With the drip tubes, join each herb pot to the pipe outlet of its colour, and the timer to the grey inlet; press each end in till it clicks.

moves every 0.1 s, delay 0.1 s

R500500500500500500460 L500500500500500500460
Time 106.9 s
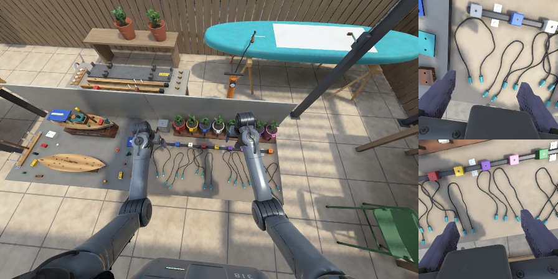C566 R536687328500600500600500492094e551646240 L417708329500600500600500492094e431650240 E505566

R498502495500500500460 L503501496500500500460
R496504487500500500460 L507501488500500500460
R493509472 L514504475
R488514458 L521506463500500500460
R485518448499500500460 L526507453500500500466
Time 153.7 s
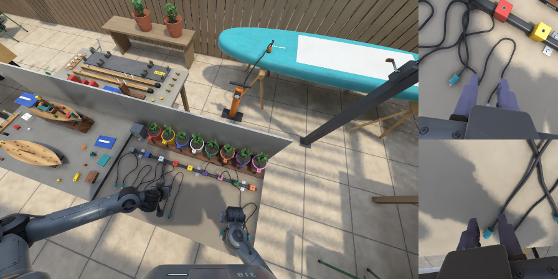C566 R524729226496598481598500480030e566646166 L438709270500594534600500500030e366612228 E500566

R500500500 B500501499
B500502492
B500504480
B501507466
B501509454
B501511444
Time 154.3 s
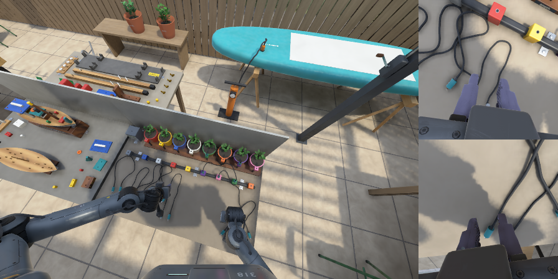C566 R524729226496598481598500480030e565646164 L439709270500594534600500500030e366612230 E500566

B501513435
B501514430
B501515428
B501515429
B501514432
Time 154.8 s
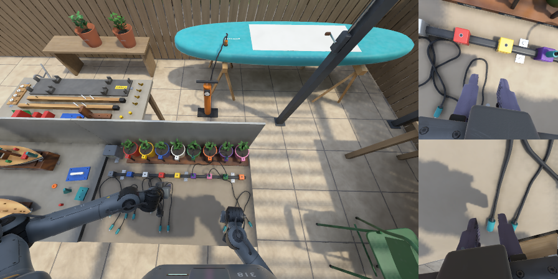C566 R524729226496598481598500480030e565646164 L438709270500594534600500500030e366612231 E500566

B501512439
B501510448
B501508459
B501506472
B500503486
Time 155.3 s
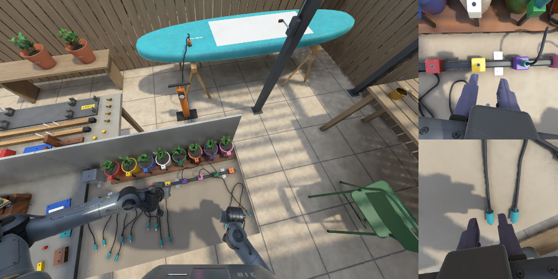C566 R523729226496598481598500480030e566646165 L438709270500594534600500500030e366612229 E500566

hold
hold
hold
hold
hold
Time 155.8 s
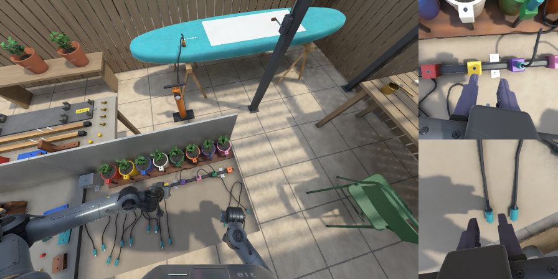C566 R524729226496598481598500480030e566646166 L438709270500594534600500500030e366612228 E500566

R500501499499500500494
R499508493493500501500
R497515487487500503500
R496519486483501504500
R497520488482501503500
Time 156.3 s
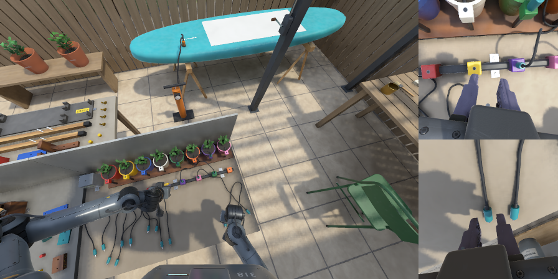C566 R523734223493594468598501480024e556646167 L438709270500594534600500500030e366612228 E500566

R499515493486500502500
R500509497492500502500
R501505502496500501500
R501502506
R501501506
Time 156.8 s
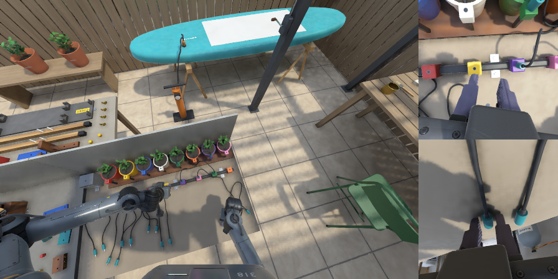C566 R522740221490587451598500480024e550649174 L438709270500594534600500500030e366612228 E500566

hold
hold
hold
R500500500500501500476
R500501499
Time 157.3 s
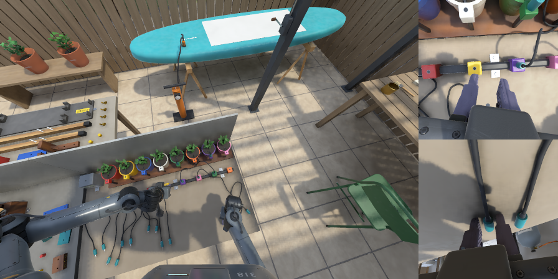C566 R523740222490587451598500479024e549649174 L438709270500594534600500500030e366612228 E500566

R500501499500500500500
hold
hold
hold
hold
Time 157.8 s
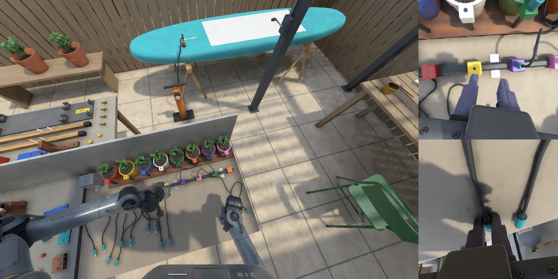C566 R523740221489587451598500479013e549649174 L438710270500594534600500500030e366612228 E500566

hold
R500493506505499500500
R501484514512498499500
R504476525519497499500
R506472537524497499500
R506472545526497498500
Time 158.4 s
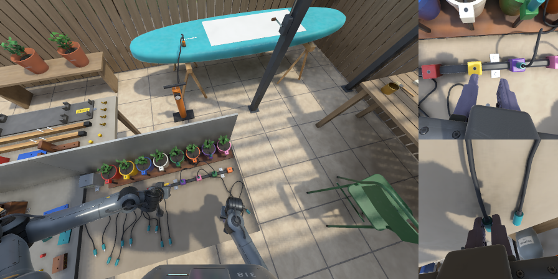C566 R524732230492595471598503483013e559648169 L438709270500594534600500500030e366612228 E500566

R506475549527496498500
R507479552527496498500
R507481553527497499500
R506484553526497499500
R506487553526496498500
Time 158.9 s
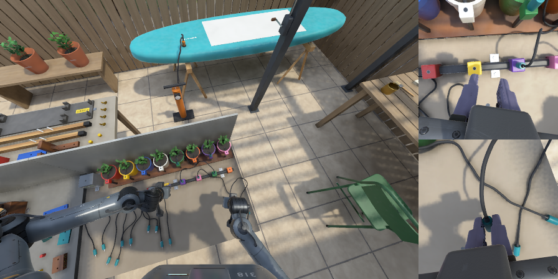C566 R527720258495598520599506492013e572648172 L438709271500594534600500500030e366612228 E500566

R507490555527496498500
R507493555528496498500
R506498553527496498500
R506503549527497498500
R506508540527497498500
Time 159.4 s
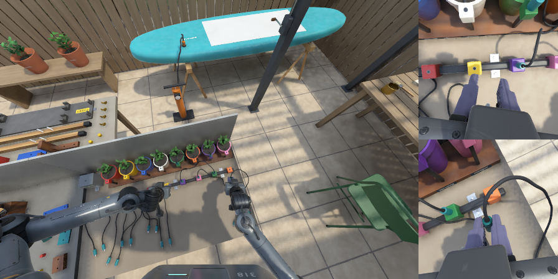C566 R531716287496576565600504502013e576650179 L438709270500594534600500500030e366612228 E500566

R504511528525496498500
R502510516518497499500
R501508508510499500500
R500505503504500500500
hold
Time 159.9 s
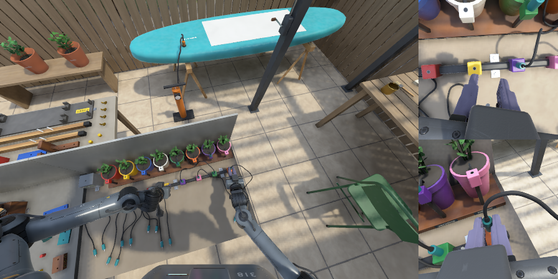C566 R532720299494550586600501507013e575652184 L438709270500594534600500500030e366612228 E500566

hold
R501501500
hold
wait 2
R501500500
hold
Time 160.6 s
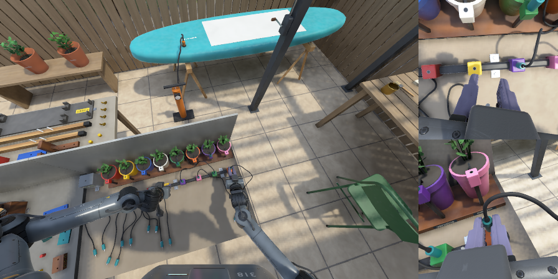C566 R532721299494550586600501507013e575652184 L438709270500594534600500500030e366612228 E500566

hold
hold
R500506500
R500511500
R499511500
R499509500
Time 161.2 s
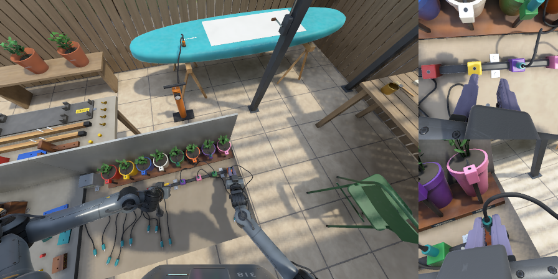C566 R532724299494550586600501507013e574652185 L438709270500594534600500500030e366612228 E500566

R500507500
R500505501
R500505500
R500505500
R500508498499499499500
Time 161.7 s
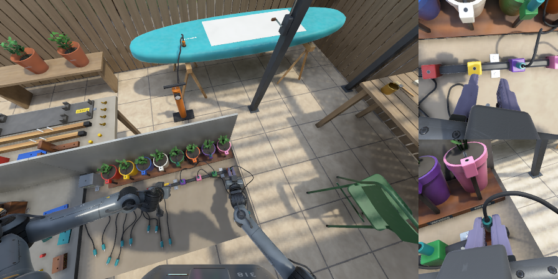C566 R532727299494549587600501507013e573652186 L438709270500594534600500500030e366612228 E500566

R500512496497499499500
R501515494
R501516493496500500500
R501518491495500499500
R501519490494500499500
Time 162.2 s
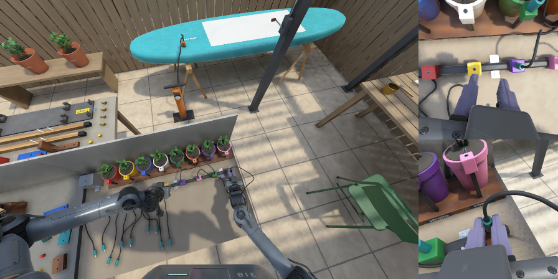C566 R532729299493549587600501507013e572653186 L439710271500594534600500500030e366612228 E500566

R501519491
R501518493495500499500
R501510496496500499500
R501503500497500500500
R501501500
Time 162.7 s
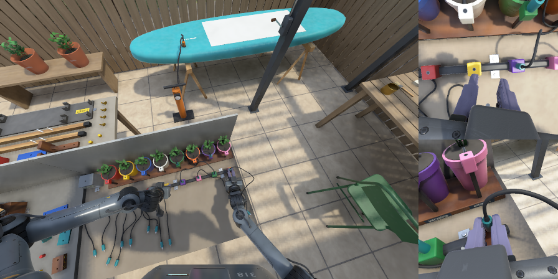C566 R532729299494548587600500507013e572653187 L438710271500594534600500500030e366612228 E500566

hold
R500501500
hold
R500501500500500499517
hold
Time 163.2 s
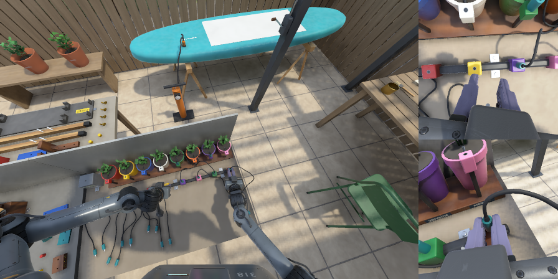C566 R532729299494549587600500507013e572653187 L438709270500594534600500500030e366612228 E500566

R501501500499500500500
hold
hold
hold
R501500500 L501500499
R501494495498499499500 L503501494
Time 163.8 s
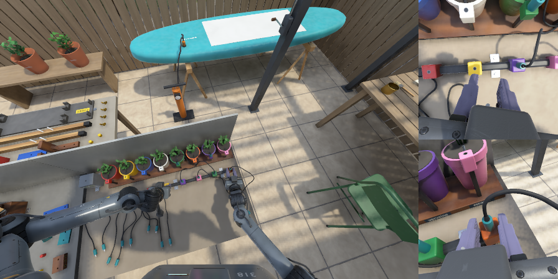C566 R532729299494550586600500507030e573653187 L438709270500594534600500500030e366612228 E500566

R501486488495497498500 L507503487
R503477478488493495500 L512506477
R506471471481490491500 L515508470
R510471466478488490500 L517508466496500500500
R513475463478488490500 L517508464492500500500
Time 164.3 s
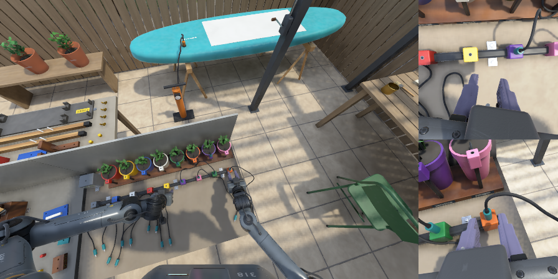C566 R534718288490568572598493519030e587647178 L444712259500594533600500500030e368616225 E500566

R517484458478488490500 L517510464489499500500e512519495
R519494454478488490500 L517511463487499500500e516524493
R520504452477488490500 L516511463486499500500e519527490
R519511452477488490500 L515511463486499500500
R518518452478488490500 L515511463487499500500
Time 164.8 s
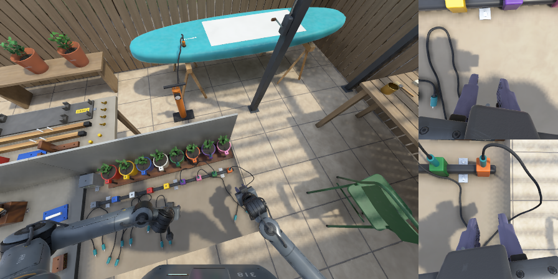C566 R544714264493593536589489545030e598639172 L453718239500599511600500501030e376629220 E500566

R517523454478488489500 L515512464487499500500
R515527460477489489500 L514511467486499500500
R513527469478489490500 L512510473487500500500
R508522479481490492500 L508508481489500500500
R504514488486493494500 L505505487491499500500
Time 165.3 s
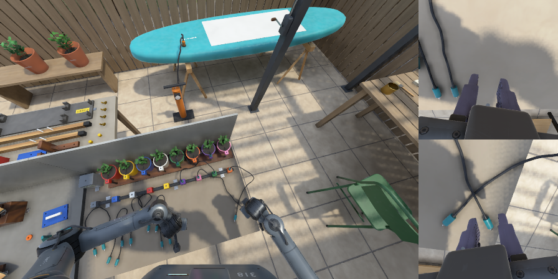C566 R552726242509600496574496567030e585644170 L461723221500599487600500502030e388639216 E500566

R501507495492497497500 L502502494495499500500
R500502498497499499500 L500500499498500500500
L499500500
hold
R501502500499500499500
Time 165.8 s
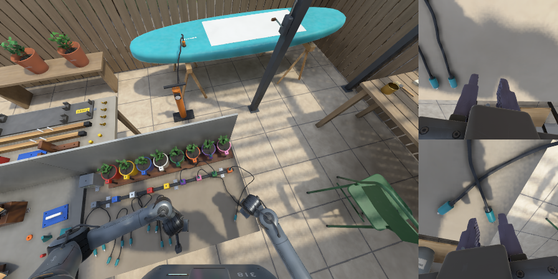C566 R553729240513598486571500570030e582645172 L462724219501598481600500503030e390640217 E500566

R503509497495500495500
R506516494491500491500 L500500500
R508520493488500488500
R507520493487500487500
R504515496490500490500
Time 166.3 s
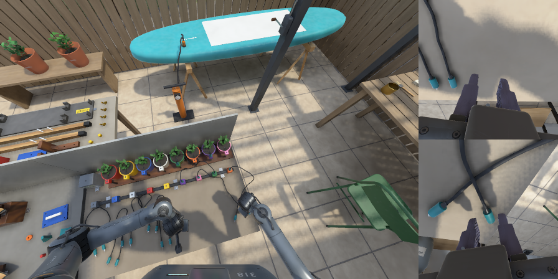C566 R556736237528592472571500570030e581650183 L462724219501598481600500503030e390640217 E500566

R502510498494500494500
R501506499497500497500
R500503500
hold
hold
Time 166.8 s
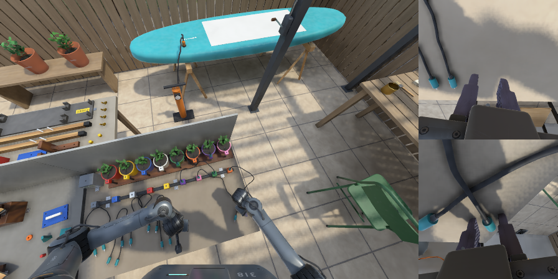C566 R557740236535586464571500570030e579652188 L462724219501598481600500503030e390640217 E500566

R500501500500500500470
hold
hold
hold
hold
hold
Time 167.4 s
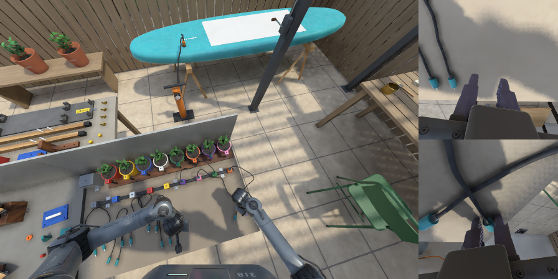C566 R556740236536586464571500571014e579652188 L462724219501598481600500503030e390640217 E500566

hold
hold
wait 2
R505492502501500501500
R511482506502500502500 L500502500500499500500
R523479512505500505500 L500505500500498500500
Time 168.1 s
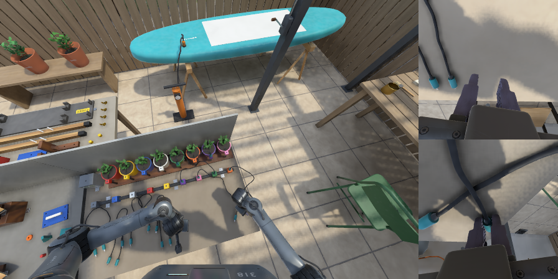C566 R558738237534587465571500571013e580651186 L462724219501598481600500503030e390640217 E500566

R534481518508500509500 L500507500500498500500
R542485521510500510500 L500508500
R542490522511500510500 L500508500500499500500
R532495518510500509500 L500506500500498500500
R521498513509500507500 L500504500500498500500
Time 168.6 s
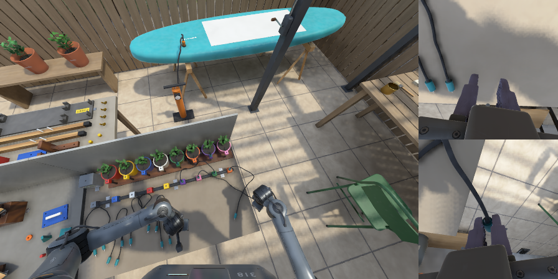C566 R577730247519596480571501570013e575648174 L462728219501598481600500506030e389640216 E500566

R510499507506500504500
hold
L500500500
hold
hold
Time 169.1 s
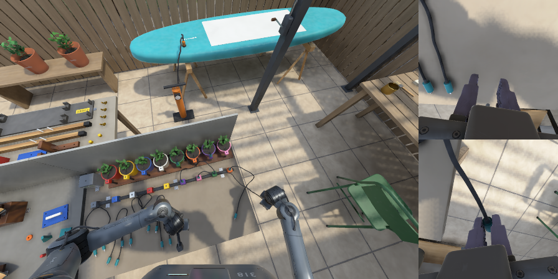C566 R581729250514598487571500570013e573648173 L462729219501598481600500508030e389640216 E500566

hold
R498500500 B500499500
R497500500500499500500 B501497499
R497500500 B501496499
R497500500 B501496498
R494500500 B501496498
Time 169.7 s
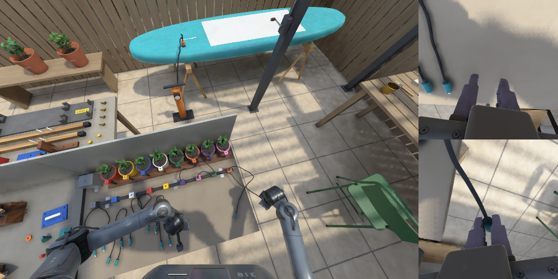C566 R580729250514598487570500571013e574648173 L462729219501598481600500508030e389640216 E500566

R492500500 B501495498
R493500501 B501494498
R493500500500499500500 B501493497
R491500500 B502492496
R490500500 B502491496
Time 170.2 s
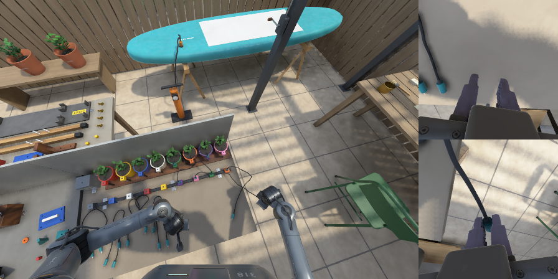C566 R576729250514598487570500572013e575648173 L462729219501598481600500508030e390640216 E500566

R489500501500499500500 B502490496
R489500500 B502490496
R488500499500499501500 B502489496
R486500500 B503488496
R486500500500499500500 B503488495
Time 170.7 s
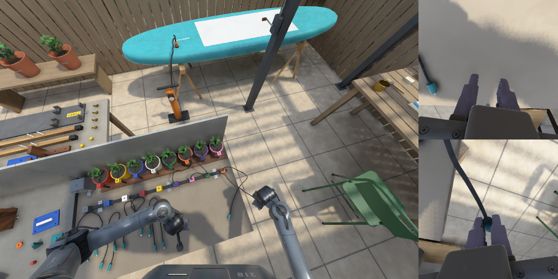C566 R569729250513598487569500573013e577648174 L461729219501598481600500508030e390640216 E500566

R486499501 B503488494
R484499499500499500500 B503487494
R484500499500499500500 B503486495
R485500500500499500500 B503485495
R484500500500499500500 B503485494
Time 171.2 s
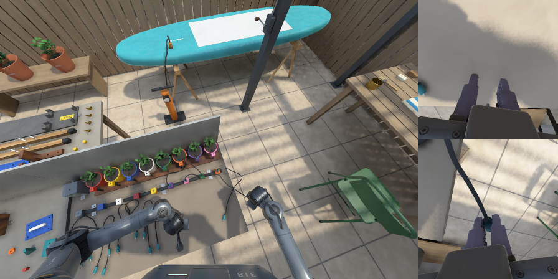C566 R561729250514598487567500574013e579648176 L462729219501598481600500508030e390640216 E500566

R482500499500498500500 B503485493
R482500499 B503485493
R482500499500499501500 B503484494
R482500499500499501500 B503484494
R481500498500498500500 B503484493
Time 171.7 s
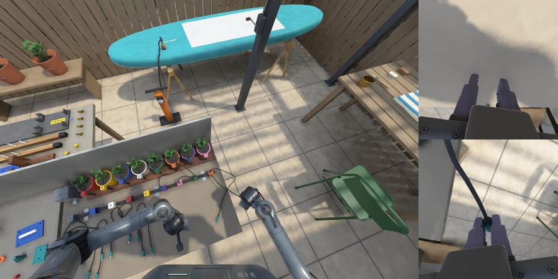C566 R551729249514598488565500576013e580649179 L462729219501598481600500508030e390640216 E500566

R481500499 B504484493
R481500499499499500500 B504483493
R481500499499499500500 B503483493
R481500498500498500500 B503483493
R481500497 B504484494
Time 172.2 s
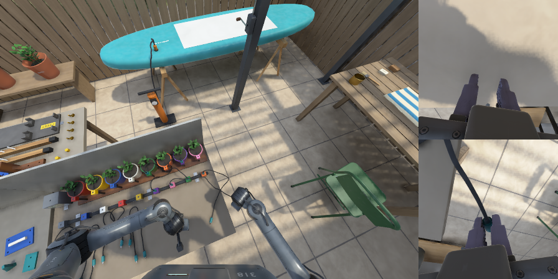C566 R540729248515598487563500577013e580651184 L462729219501598481600500508030e390640216 E500566

R481500499 B504484494
R481500499500499501500 B503483493
R481500497500498500500 B503483493
R483500497 B503484493
R482500499500499500500 B504484493
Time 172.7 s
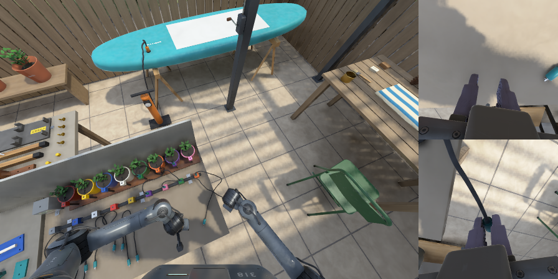C566 R530729247515598488561500579013e579652189 L462729219501598481600500508030e390640216 E500566

R481500498500499501500 B504484494
R483500497500498500500 B503485494
R483500498 B503485494
R482500498500499500500 B503485494
R484500499 B503486494
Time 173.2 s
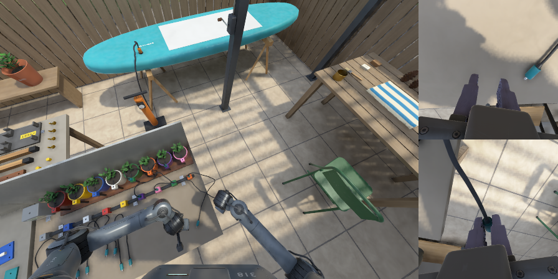C566 R520729246516598489559500581013e576654193 L462729219501598481600500508030e390640216 E500566

R485500498500499501500 B503487494
R484500497 B503487495
R486500498500499500500 B503487495
R487499498 B502488495
R487499498500499500500 B502489495
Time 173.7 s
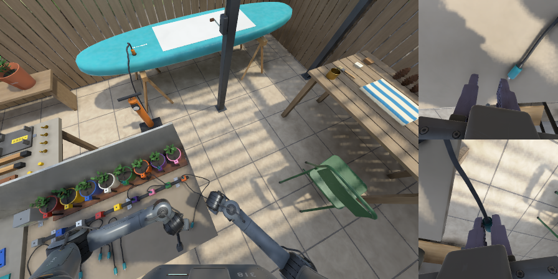C566 R512729245515598489558500582013e572655196 L462729219501598481600500508030e390640216 E500566

R487500497 B502489496
R489500498500499500500 B502490496
R490500498 B502491496
R490500498500499500500 B502492496
R491500499 B502492497
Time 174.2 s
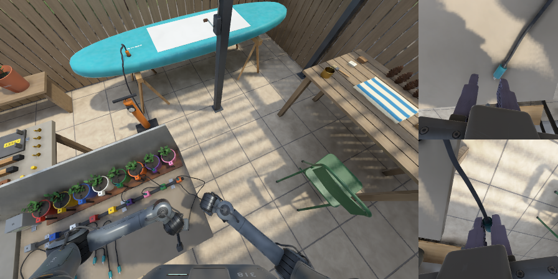C566 R505729244516598489556500583013e569655199 L462729219501598481600500508030e390640216 E500566

R493500499 B502493497
R494500499 B501494498
R493500499 B501495498
R494500498500499500500 B501495498
R496500499 B501496498
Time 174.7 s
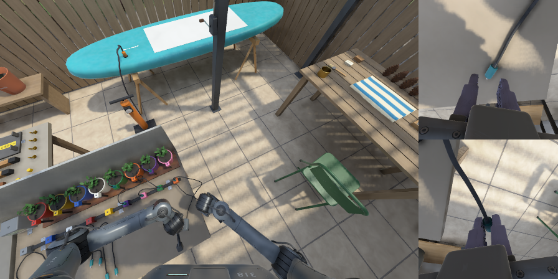C566 R501729243516598489556500583013e566655201 L462729219501598481600500508030e390640216 E500566

R498500500 B501497499
R498500500
R498500500
hold
hold
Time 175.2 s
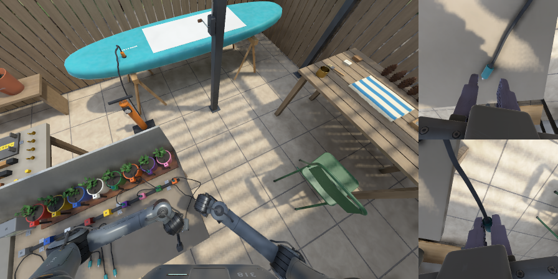C566 R500729243516598490555500583013e565655201 L462729219501598481600500508030e389640216 E500566

hold
L501509498493501500500
L501518496486502499500
L502521496482502499500
L500520496482503499500e524509522
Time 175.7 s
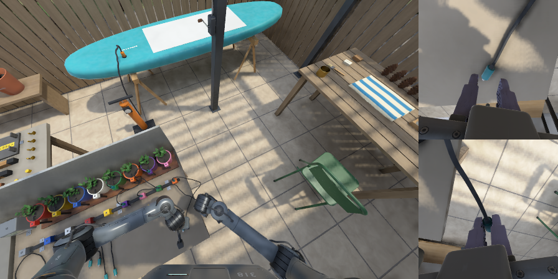C566 R500729243516598490555500583013e565656201 L462734218502594467600500506030e396644219 E500566

L500515497486502499500e519505522
L500509498491501500500e512502516
L500505498e507500511
L500503499499500500500e502499507
L500502501
